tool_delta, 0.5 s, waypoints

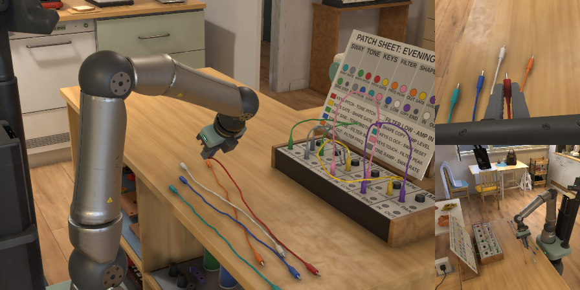R -23 596 1368, -35 77 53, 77 -8 63, 11. Base. Camera 677, 0 39 92, 100 0 0

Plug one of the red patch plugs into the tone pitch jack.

R489558439500456443489 B500500500
